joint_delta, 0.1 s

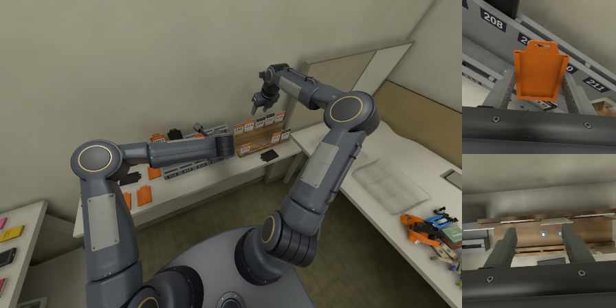R joints 38 33 37 68 -38 65 -3, 592 -415 214, 34 1 -94, 2 -100 0, 57. L joints -15 67 56 91 68 -92 126, 526 -105 177, 76 14 -63, 38 -89 26, 60. Torso joints 497. Base. Camera 43 -31 685, 58 -24 -78, -39 -92 0

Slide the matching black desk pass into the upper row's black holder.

R522524512471489504475500 L471501465484449517445494
